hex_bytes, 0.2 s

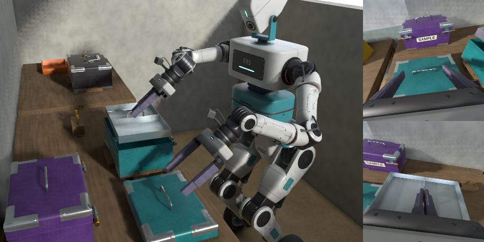R -170 516 1279, -72 65 -25, -33 0 94, 6. L -7 585 942, -74 62 -27, -34 0 94, 128. Base. Camera 698, 0 39 92, 100 -1 0

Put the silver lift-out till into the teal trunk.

7D37D9829800800800FFF800800800800800800000800800800
